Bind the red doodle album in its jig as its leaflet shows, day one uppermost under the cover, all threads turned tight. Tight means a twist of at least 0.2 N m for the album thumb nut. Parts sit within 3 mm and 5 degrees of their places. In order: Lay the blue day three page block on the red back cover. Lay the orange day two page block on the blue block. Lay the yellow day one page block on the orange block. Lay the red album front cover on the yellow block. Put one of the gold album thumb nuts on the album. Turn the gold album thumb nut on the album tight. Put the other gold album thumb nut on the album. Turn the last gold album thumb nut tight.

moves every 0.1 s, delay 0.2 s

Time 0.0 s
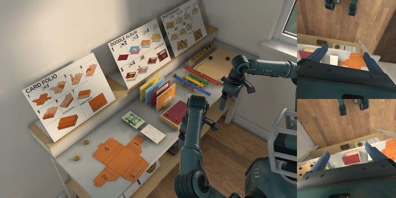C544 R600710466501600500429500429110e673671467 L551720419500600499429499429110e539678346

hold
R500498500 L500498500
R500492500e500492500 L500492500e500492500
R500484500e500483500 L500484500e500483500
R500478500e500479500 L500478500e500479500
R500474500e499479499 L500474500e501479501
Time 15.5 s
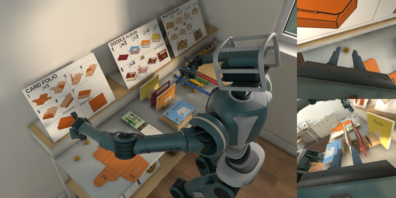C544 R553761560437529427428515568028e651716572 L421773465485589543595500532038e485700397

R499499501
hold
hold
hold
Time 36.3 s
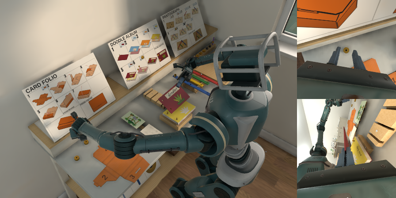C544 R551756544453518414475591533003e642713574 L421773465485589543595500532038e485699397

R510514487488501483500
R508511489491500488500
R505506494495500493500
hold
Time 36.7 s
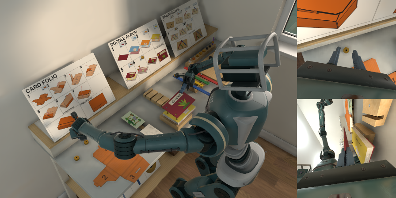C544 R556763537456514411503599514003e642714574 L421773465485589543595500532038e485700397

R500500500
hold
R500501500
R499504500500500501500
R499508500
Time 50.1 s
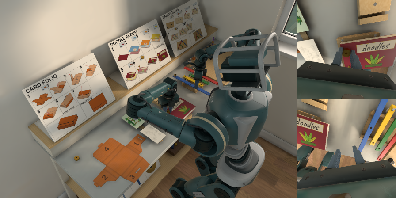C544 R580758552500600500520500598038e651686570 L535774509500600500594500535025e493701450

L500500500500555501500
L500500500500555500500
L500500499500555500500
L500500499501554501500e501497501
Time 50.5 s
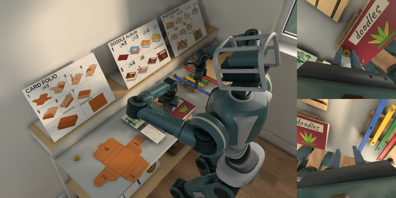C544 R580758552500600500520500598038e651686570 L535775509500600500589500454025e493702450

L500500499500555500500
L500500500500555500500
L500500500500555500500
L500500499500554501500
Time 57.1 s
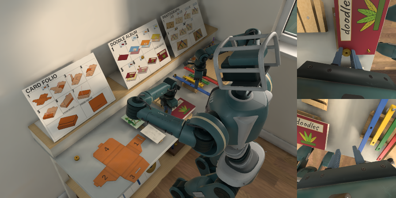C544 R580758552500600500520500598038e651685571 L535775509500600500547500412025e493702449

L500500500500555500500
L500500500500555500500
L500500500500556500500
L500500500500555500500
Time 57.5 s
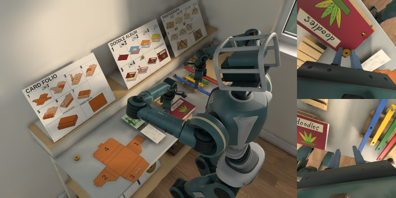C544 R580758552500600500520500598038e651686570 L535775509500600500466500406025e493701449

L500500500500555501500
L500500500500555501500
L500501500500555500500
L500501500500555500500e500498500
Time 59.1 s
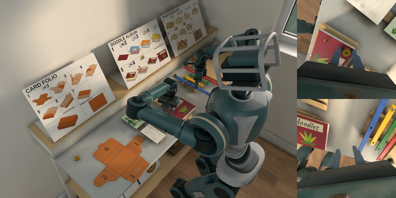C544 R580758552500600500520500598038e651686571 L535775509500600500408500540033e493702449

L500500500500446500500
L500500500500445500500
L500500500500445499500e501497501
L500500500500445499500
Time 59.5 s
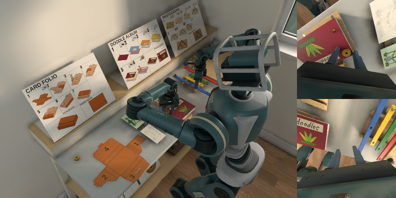C544 R580758552500600500520500598038e651686571 L535775509500600500403500477042e493702449

L500499500500445500500
L500499500500444500500
L500500500500445500500
L500501500500445500500
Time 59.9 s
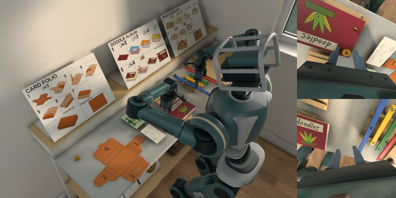C544 R580758552500600500520500598038e651686570 L535774509500600500452500412042e493701449

L500500500501445500500
L500500500501445500500
L500500500500445499500e500497500
L500500500500445499500
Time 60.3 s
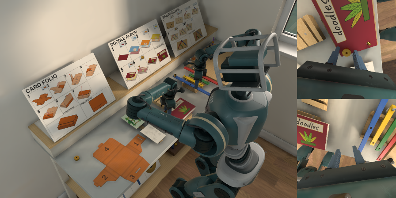C544 R580758552500600500520500598038e651686570 L535775509500600500534500406042e493702449

L500500500500445500500
L500501500500445500500
L500500500500445500500
L500500500500445500500
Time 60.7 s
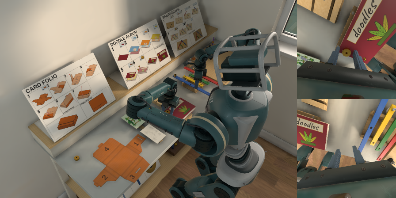C544 R580758552500600500520500598038e651685571 L535775509500600500592500462042e493701449

L500500500500445500500e500498500
L500500500500445499500
L500500500500445499500
L500500500500445500500
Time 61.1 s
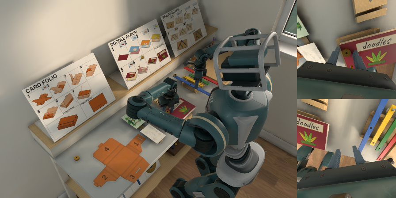C544 R580758552500600500520500598038e651685571 L535775509500600500590500543042e493701449

L500500500500445500500e501496501
L500500500500449500460
L500499500500468500460
L500499500500489500464
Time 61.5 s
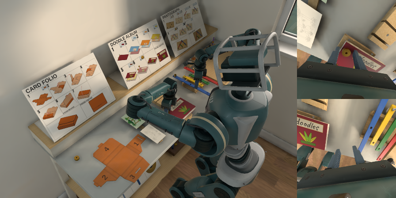C544 R580758552500600500520500598038e651686571 L535775509500600500529500596040e493701449

L500500500
L500500500500500500500
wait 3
L500500500500523500500
L500500500500547500500
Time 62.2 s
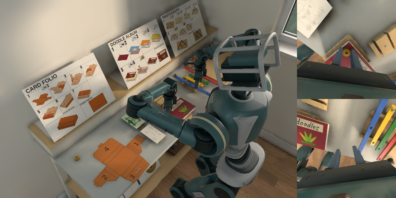C544 R580758552500600500520500598038e651686571 L535775509500600500511500599025e493700449

L500500500500555501500
L500500500500555501500
L500500500500555500500
L500500500500555500500
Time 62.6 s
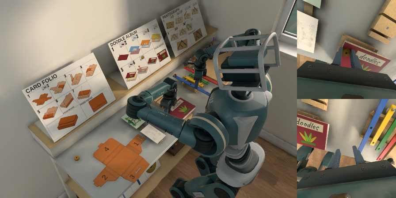C544 R580758552500600500520500598038e651686571 L535775509500600500561500579025e493701449

L500500500500555501500e500498500
L500500500500555501500
L500500500500555501500
L500500500500555500500
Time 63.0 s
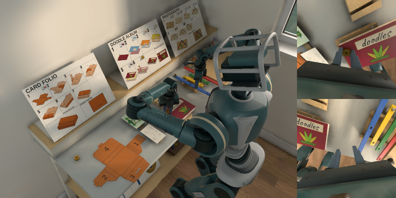C544 R580758552500600500520500598038e651686571 L535775509500600500600500508025e493701449

L500500500500556500500
L500500500500555501500
L500500500500555501500e500497500
L500500500500555500500
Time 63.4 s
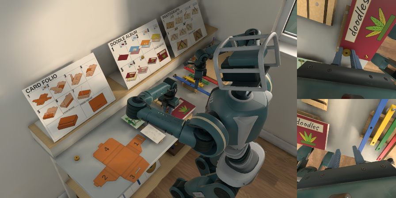C544 R580758552500600500520500598038e651686571 L535775509500600500572500431025e493702449

L500500500500555500500
L500500500500555500500
L500500500500555500500
L500500500500555500500
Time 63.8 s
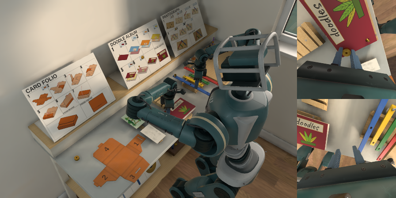C544 R580758552500600500520500598038e651686571 L535775509500600500498500400025e493702449

L500500500500555501500
L500500500500555501500e500498500
L500500500500555500500
L500500500500556500500
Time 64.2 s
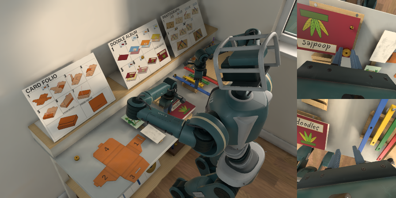C544 R580758552500600500520500598038e651686571 L535775509500600500424500435025e493702449

L500500500500555501500
L500501500500551501500
L500501500500532500500
hold
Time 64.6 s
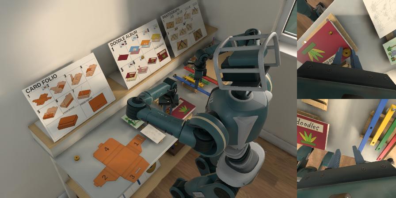C544 R580758552500600500520500598038e651686571 L535775509500600500401500513025e493702449

hold
hold
L500500500500500500510
L500500500500500500509
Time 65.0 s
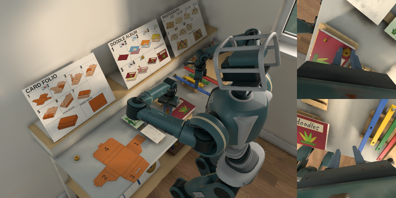C544 R580758552500600500520500598038e651686571 L535775509500600500408500540025e493703449

hold
hold
L500500500500488500509e501495501
L500500500500465500500
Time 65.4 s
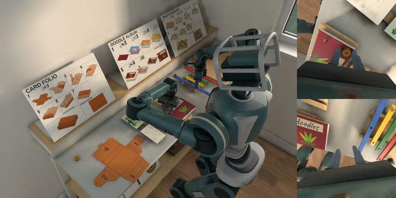C544 R580758552500600500520500598038e651686571 L535775509500600500408500540034e493703449

L500500500500450500500
L500500500500445500500
L500500500500445500500
L500500500500445500500
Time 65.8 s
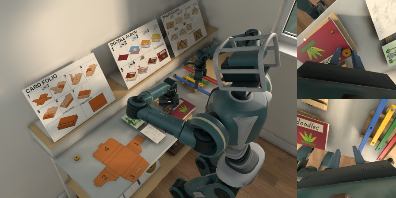C544 R580758552500600500520500598038e651686570 L535775509500600500401500486034e493701449

L500500500500445499500
L500500500501445499500
L500500500500445500500e500497500
L500500500500445500500
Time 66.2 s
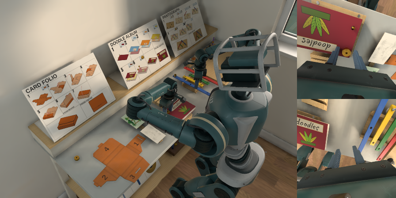C544 R580758552500600500520500598038e651686570 L535775509500600500444500417043e493702449

L500499500500444500500
L500500500500445499500
L500500500500445499500
L500500500500445500500
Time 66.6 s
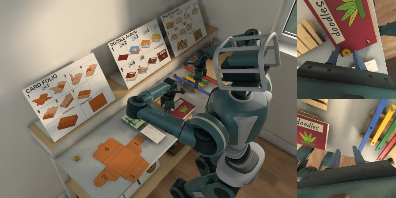C544 R580758552500600500520500598038e651686571 L535775509500600500524500403043e493701449

L500500500500445500500e501495501
L500500500500445500500
L500500500500444500500
L500500500500445500500
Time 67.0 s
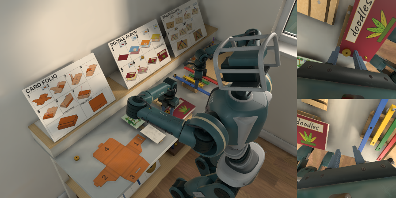C544 R580758552500600500520500598038e651686570 L535775509500600500588500453043e493701449

L500500500500446500500
L500500500500446500500
L500500500500444500500
L500500500500445500500
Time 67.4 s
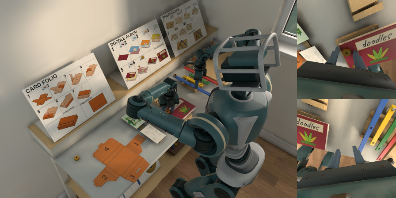C544 R580758552500600500520500598038e651686570 L535775509500600500594500533043e493701449

L500500500500445500500
L500500500500445500500e500497500
L500500500500458500460
L500500500500479500460
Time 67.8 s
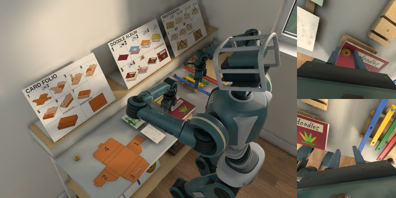C544 R580758552500600500520500598038e651686570 L535775509500600500539500592043e493701449

L500500500500495500460
hold
hold
hold
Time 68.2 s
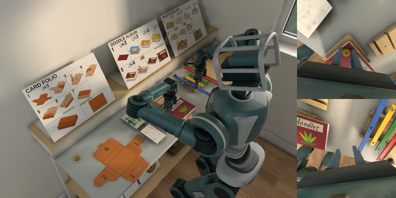C544 R580758552500600500520500598038e651686571 L535775509500600500511500599026e493700450

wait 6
L500499500500523500500
L500499500500546500500
L500499500500554500500
L500500500500555500500
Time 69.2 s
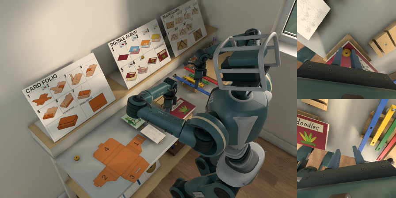C544 R580758552500600500520500598038e651686571 L535775509500600499525501597025e493701450

L500500499500556500500
L500500499500555500500e500499500
L500500500500555500500
L500500500500555500500
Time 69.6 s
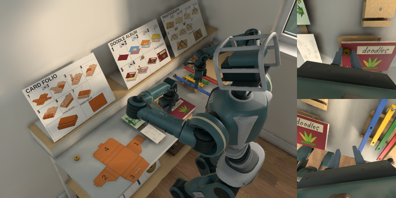C544 R580758552500600500520500598038e651686571 L535775509500600499588500547025e493702449

L500500500500555500500
L500499500500555501500
L500499500501555501500
L500500500501555500500
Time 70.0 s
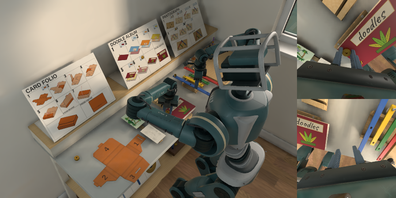C544 R580758552500600500520500598038e651685571 L535775509500600499594499467025e493702449

L500500500500556500500e501496501
L500500500500556501500
L500500500500555501500
L500500500500555501500
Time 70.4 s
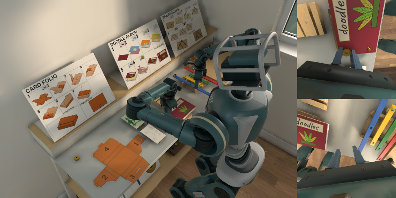C544 R580758552500600500520500598038e651686571 L535775509501600500538499408025e493701449

L500500500500555500500
L500500500500555500500
L500500500500555500500
L500500500500555500500
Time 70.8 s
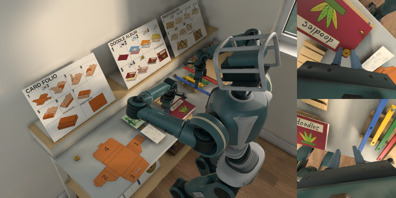C544 R580758552500600500520500598038e651686570 L535775509500600500457500410025e493702449

L500500500500555500500
L500500500500555501500e500497500
L500500500500555501500
L500500500500552501500
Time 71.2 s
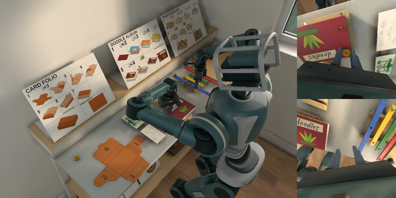C544 R580758552500600500520500598038e651686571 L535775509500600500404500471025e493702449

L500500500500532500500
L500500500500511500500
hold
hold
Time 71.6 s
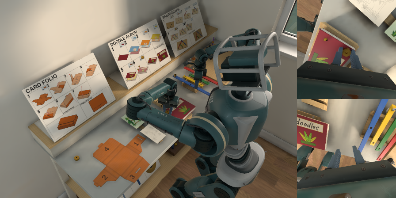C544 R580758552500600500520500598038e651686571 L535775509500600500408500539025e493702449

L500500500500500500510
L500500500500500500508
hold
hold
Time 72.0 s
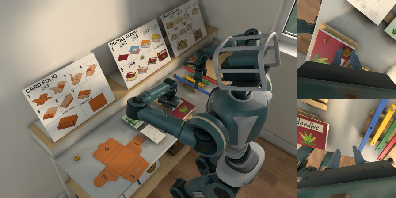C544 R580758552500600500520500598038e651686571 L535775509500600500409500540026e493702449

L500500500500496500509
L500500500500477500500
L500499500500456500500
L500499500500446500500e500498500
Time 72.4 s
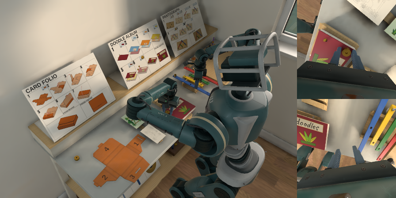C544 R580758552500600500520500598038e651686571 L535775509500600500408500538033e493702449

L500500500500445500500
L500500500500445500500
L500500500500445500500
L500500500500445499500e501497501
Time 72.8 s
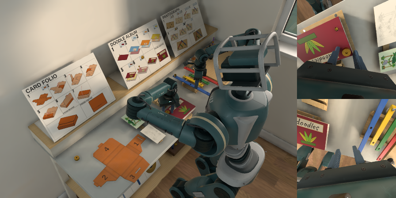C544 R580758552500600500520500598038e651685571 L535775509500600500406500466042e493702449

L500500500500445499500
L500499500500445500500
L500499500500445500500
L500500500500445500500
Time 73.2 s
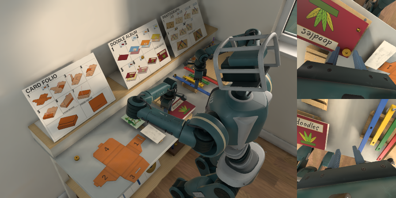C544 R580758552500600500520500598038e651686570 L535775509500600499462500408042e493701449

L500501500500444500500
L500500500501445500500
L500500500501445500500
L500500500500445499500e500498500
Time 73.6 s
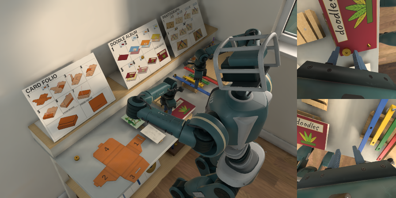C544 R580758552500600500520500598038e651686570 L535775509500600499543499410042e493702449

L500500500500445499500
L500500500500445500500
L500501499500444500500
L500500500500444500500
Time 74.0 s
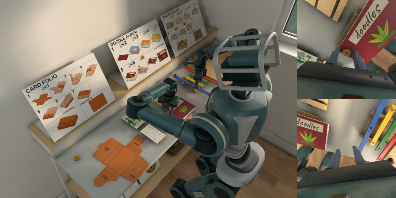C544 R580758552500600500520500598038e651685571 L535774509500600500596500471042e493701449

L500500500500445500500e500497500
L500500500500445499500
L500500500500445499500
L500500500500446500500
